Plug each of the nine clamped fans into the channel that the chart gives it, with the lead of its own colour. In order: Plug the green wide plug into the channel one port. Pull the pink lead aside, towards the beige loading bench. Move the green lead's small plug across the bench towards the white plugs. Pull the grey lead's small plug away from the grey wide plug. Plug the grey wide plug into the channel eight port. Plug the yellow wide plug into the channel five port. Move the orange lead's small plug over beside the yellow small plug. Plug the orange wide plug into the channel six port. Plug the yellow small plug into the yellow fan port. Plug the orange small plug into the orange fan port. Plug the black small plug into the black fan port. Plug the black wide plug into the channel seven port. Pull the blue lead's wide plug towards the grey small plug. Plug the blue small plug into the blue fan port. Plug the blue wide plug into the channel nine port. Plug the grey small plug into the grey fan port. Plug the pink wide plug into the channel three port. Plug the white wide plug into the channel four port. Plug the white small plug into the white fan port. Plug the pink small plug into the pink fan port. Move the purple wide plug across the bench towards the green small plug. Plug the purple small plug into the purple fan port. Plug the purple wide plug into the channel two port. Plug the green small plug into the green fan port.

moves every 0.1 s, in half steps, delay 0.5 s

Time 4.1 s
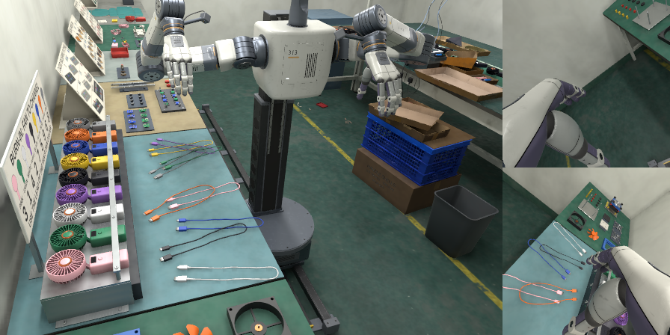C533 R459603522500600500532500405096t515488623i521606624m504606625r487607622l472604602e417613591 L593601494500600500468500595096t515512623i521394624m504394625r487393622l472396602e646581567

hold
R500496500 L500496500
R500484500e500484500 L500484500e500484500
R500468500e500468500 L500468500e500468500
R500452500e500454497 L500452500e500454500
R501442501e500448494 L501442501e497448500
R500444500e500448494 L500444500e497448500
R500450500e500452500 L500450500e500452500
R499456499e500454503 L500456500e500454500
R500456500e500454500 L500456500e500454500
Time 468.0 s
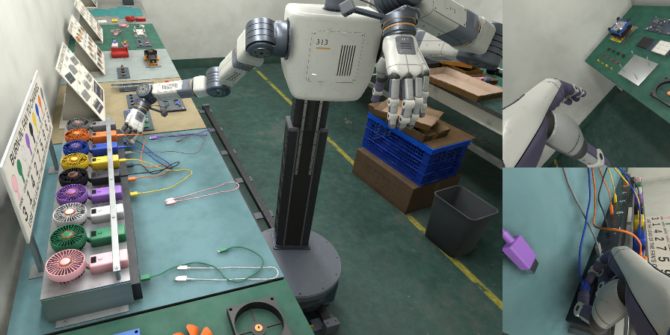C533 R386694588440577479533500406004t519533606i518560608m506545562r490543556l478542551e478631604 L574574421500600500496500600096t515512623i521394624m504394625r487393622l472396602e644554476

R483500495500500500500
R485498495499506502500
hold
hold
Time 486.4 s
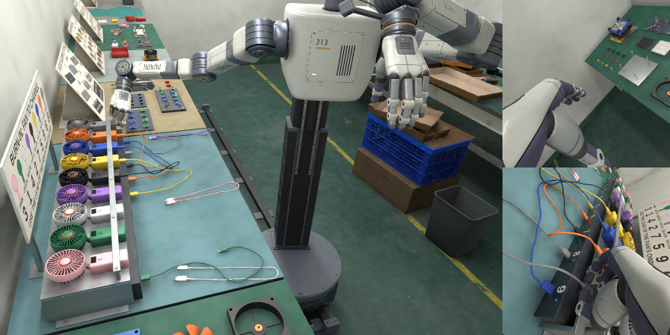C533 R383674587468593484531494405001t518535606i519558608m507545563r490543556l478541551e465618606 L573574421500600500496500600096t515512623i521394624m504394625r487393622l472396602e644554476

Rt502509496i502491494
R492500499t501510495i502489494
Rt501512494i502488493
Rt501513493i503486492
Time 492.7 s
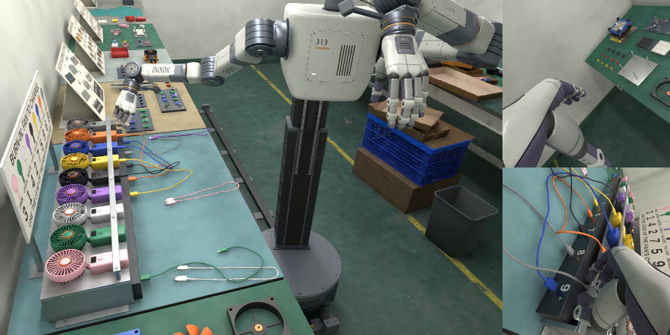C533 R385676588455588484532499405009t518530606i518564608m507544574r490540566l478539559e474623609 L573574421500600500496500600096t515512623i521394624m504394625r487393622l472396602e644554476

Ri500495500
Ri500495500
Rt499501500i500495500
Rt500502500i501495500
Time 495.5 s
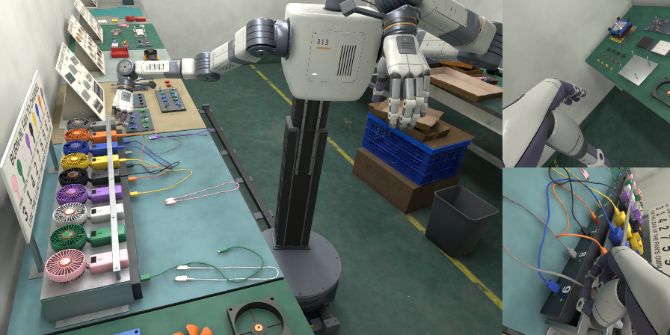C533 R384675588466594492532504405000t519540605i520549606m507544563r490541557l478541552e468618608 L574573421500600500496500600096t515512623i521394624m504394625r487393622l472396602e644554476

Rr500501500
hold
hold
R491500496
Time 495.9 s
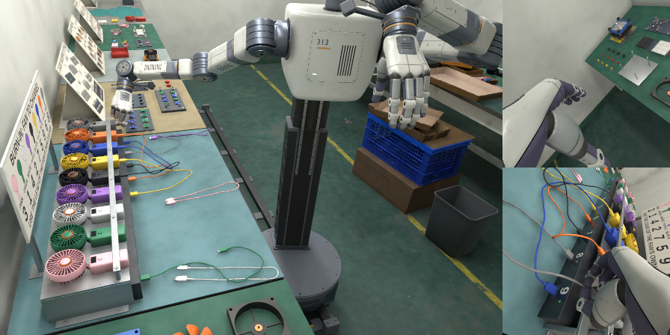C533 R384675587468594486532497405000t519540605i520549606m507545563r490542556l478542551e465618606 L574574421500600500496500600096t515512623i521394624m504394625r487393622l472396602e644554476

R498500499
R502500501
R504500502
R499500502
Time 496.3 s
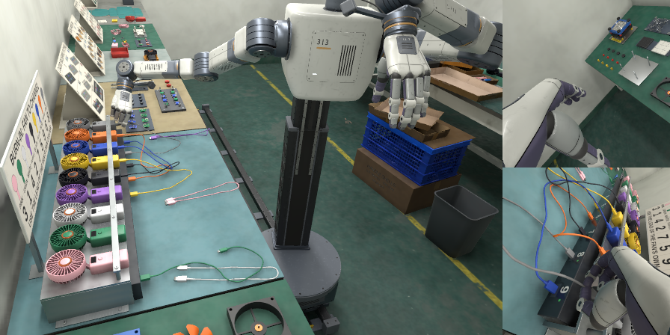C533 R384675587468594489532500405000t519540605i520549606m507545563r490543556l478542551e466618607 L574574421500600500496500600096t515512623i521394624m504394625r487393622l472396602e644554476

R496500500
R494500499
hold
hold
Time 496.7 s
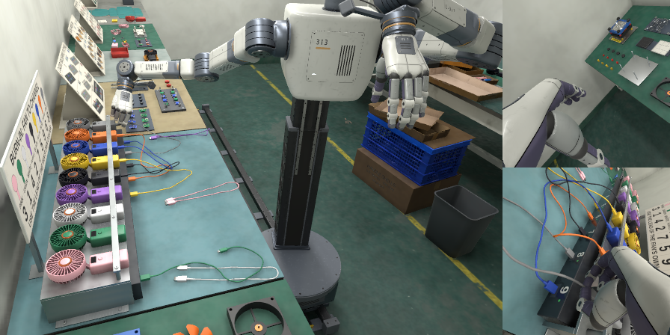C533 R384675587467594489532500405000t519540606i520549606m507545563r490543556l478542551e467618608 L573574421500600500496500600096t515512623i521394624m504394625r487393622l472396602e644554476

R496500498t501510494
R498500499t500506497i501497497m500499502r500499502l500499501
Rt499497499i499508500m499500506r500499504l501499503
R499500502t499490501i498515501m499499510r500497507l501498507
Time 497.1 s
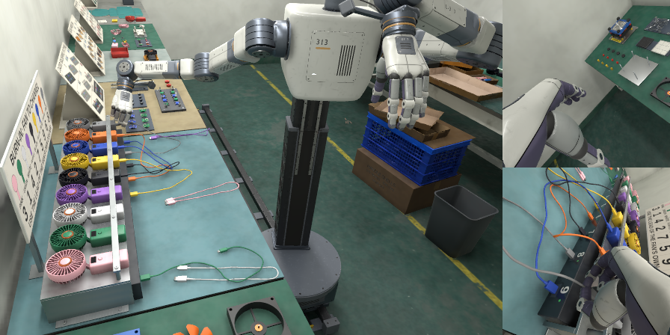C533 R384675587467594489532500405000t518540606i520549607m507545563r490543556l478542551e467618608 L573574421500600500496500600096t515512623i521394624m504394625r487393622l472396602e644554476

Rt499488502i497515502m500499508r500498507l501499505
R500500500t499489502i498510501m500499504r500499505
Rt499496500i499503500m500500502l500500502
Rt500500499r500500502
Rt500502500l500500502
R506486501t500501500
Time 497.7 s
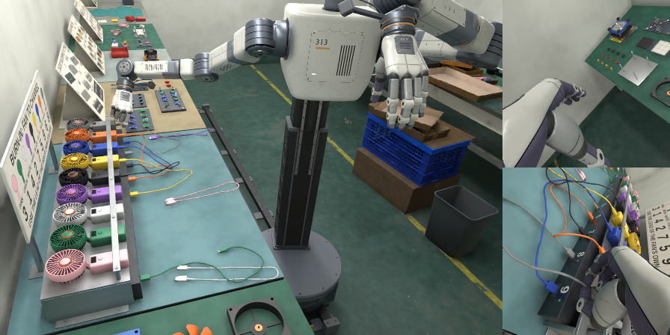C533 R384675588467594489532500405000t518537605i519556607m506544569r490541560l479540554e467618608 L573574421500600500496500600096t515512623i521394624m504394625r487393622l472396602e644554476

R520464500
R542444490500496500500e546514524
R567440472499490502500e562522529
R583448451498484504500
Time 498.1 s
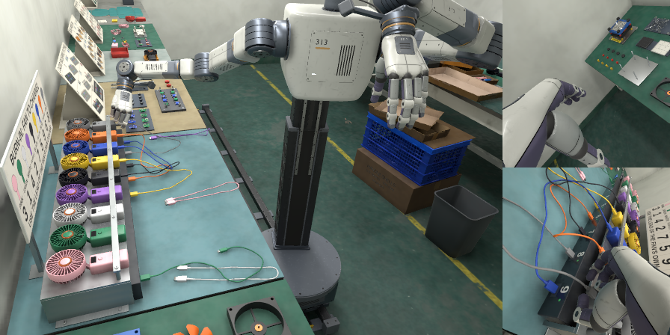C533 R384675588467594489532500405011t517528606i517566608m506543574r490540566l478539558e467618608 L573574421500600500496500600096t515512623i521394624m504394625r487393622l472396602e644554476

R590460434498482504500
R585472421497482503500
R577482409497484503500
R565492400497484503500
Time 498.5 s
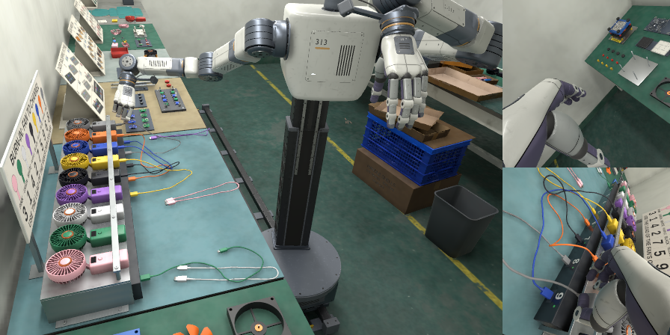C533 R389668586467594488534500406010t517529606i517566608m506543574r490540566l478539559e471619611 L573574421500600500496500600096t515512623i521394624m504394625r487393622l472396602e644554476

R557498394497486503500
R552502392497488503500
R550504391497490503500
R550504391497492503500
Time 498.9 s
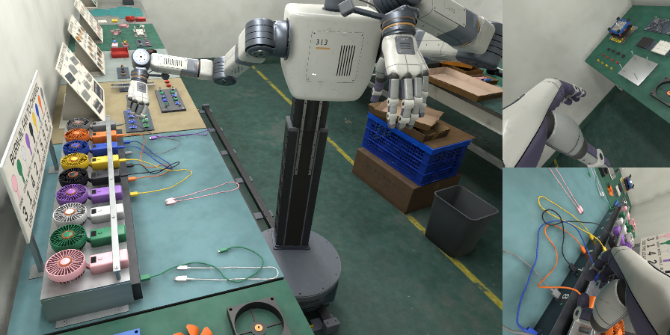C533 R405660573466593484544501410010t517529606i517566608m506543574r490540566l478539559e484624615 L573574421500600500496500600096t515512623i521394624m504394625r487393622l472396602e644554476

R552504392497492503500
R551504393497492503500
R553506392496490505500
R556514396495494507500
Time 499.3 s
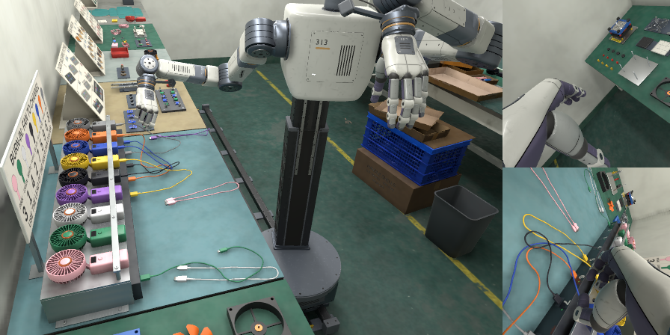C533 R416660553465592480551501414010t517529606i517566608m506543574r490540566l478539559e490629613 L573574421500600500496500600096t515512623i521394624m504394625r487393622l472396602e644554476

R563524401492504508500e525532474
R566538409492512509500e550538471
R570544415490516513500e567542470
R572554420491518516500e569530482
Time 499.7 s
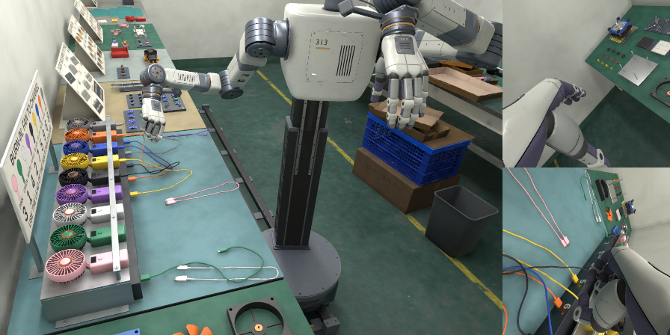C533 R426660532464590477556501417010t517529606i517566608m506543574r490540566l478539559e490634608 L573574421500600500496500600096t515512623i521394624m504394625r487393622l472396602e644554476

R571560428491518516500e554512502
R562564442492516514500e538498512
R550562461493514510500e529494515
R533550479495510507500e519492512
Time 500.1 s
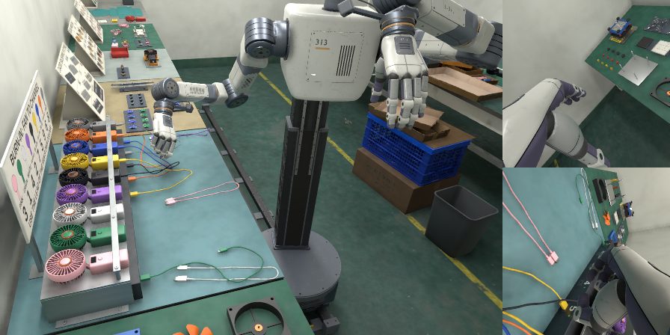C533 R437666514458587474553501415010t517529606i517566608m506543574r490540566l478539559e494640603 L573574421500600500496500600096t515512623i521394624m504394625r487393622l472396602e644554476

R516528494
hold
hold
hold
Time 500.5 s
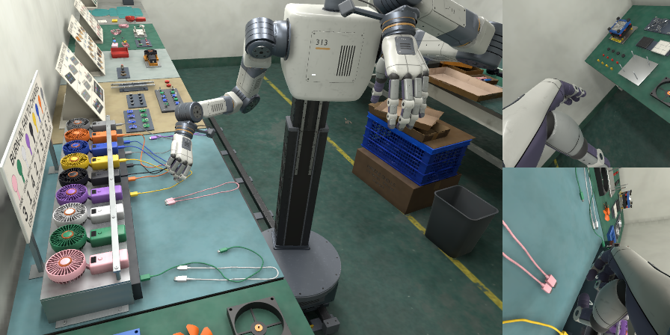C533 R450677500447581475543500410010t517529606i517566608m506543574r490540566l478539559e505644601 L573574421500600500496500600096t515512623i521394624m504394625r487393622l472396602e644554476

R499522497500498500500t500498500i500501500e482494507
R499546493500494500500e462486512
R498564490t500499500e442478514
R495566491500494500500e434476511
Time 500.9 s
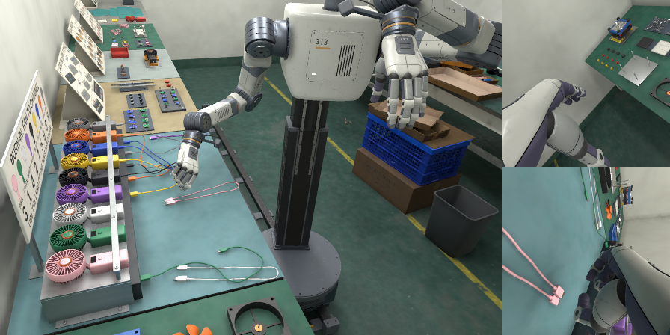C533 R453681499445580476540500408010t517529606i517566608m506543574r490540566l478539559e507643602 L573574421500600500496500600096t515512623i521394624m504394625r487393622l472396602e644554476

R496560494e441480505
R497548497500496500500
R499526497
hold
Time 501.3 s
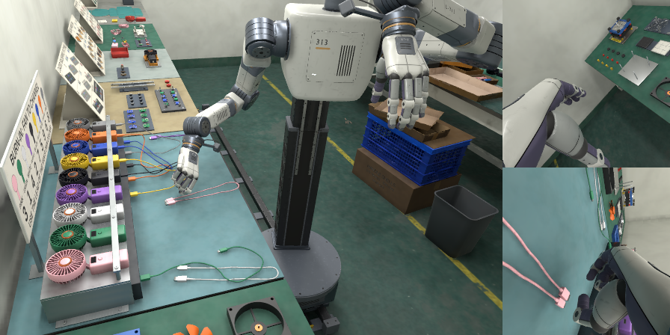C533 R453687498445580475542500409012t517527606i517567608m506544574r490540566l478539559e504642603 L573574421500600500496500600096t515512623i521394624m504394625r487393622l472396602e645554476

hold
hold
hold
R497502503
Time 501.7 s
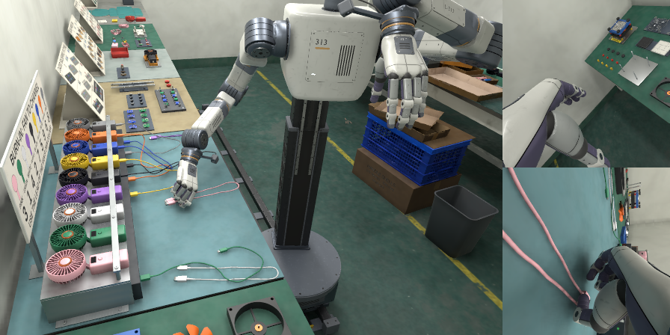C533 R452698497446580473544500410012t517527606i517567608m506544574r490540566l478539559e493639604 L573574421500600500496500600096t515512623i521394624m504394625r487393622l472396602e644554476

R496502505
R494502508
R492502509
R489502510
R487502510t500499500i500499500
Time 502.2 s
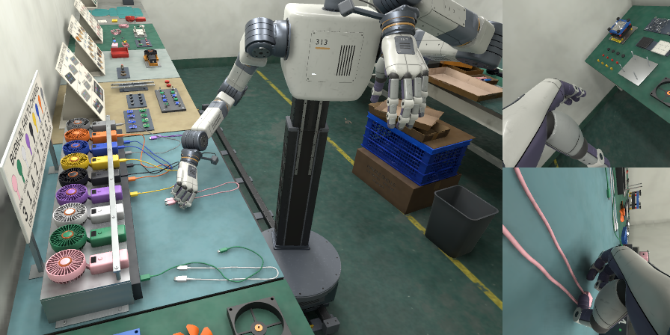C533 R452698496446580473544500410012t517527606i517567608m506544574r490540566l478539559e493639604 L573574421500600500496500600096t515512623i521394624m504394625r487393622l472396602e644554476

R487502505
R487502499t500498501
R488502493
R490502489
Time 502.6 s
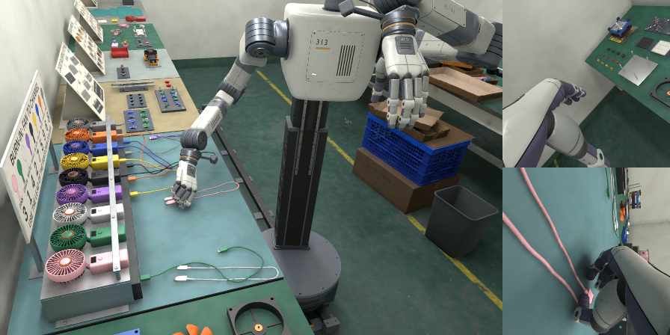C533 R451698498446580473545500410012t517528606i517567608m506544574r490540566l478539559e492638605 L573574421500600500496500600096t515512623i521394624m504394625r487393622l472396602e644554476

R492504488
hold
R496506494
R498508495i499501501
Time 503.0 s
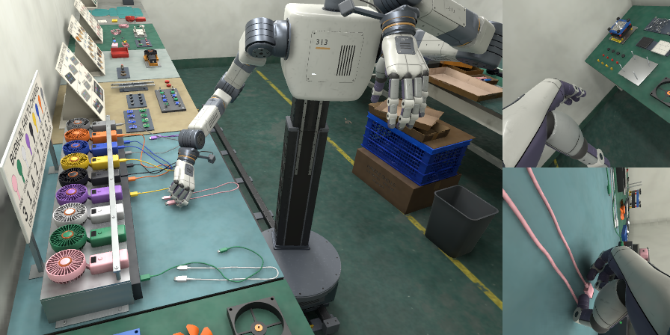C533 R449698498446580473544500410012t517527606i517566607m506544574r490540566l478539559e490636606 L573574421500600500496500600096t515512623i521394624m504394625r487393622l472396602e644554476

hold
hold
R497508497t501500502i499502502
hold
